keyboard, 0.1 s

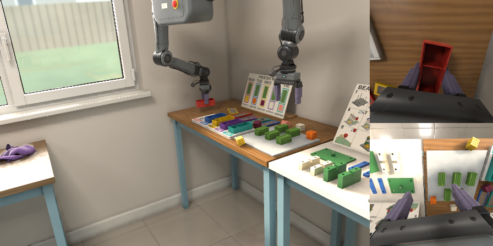R 426 358 1344, 0 100 0, -61 0 79, 94. L 96 526 2131, -2 100 2, -23 -2 97, 51. Base. Camera 1400, -3 30 95, 100 9 0

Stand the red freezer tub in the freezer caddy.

L> d1 s26 q2 x5
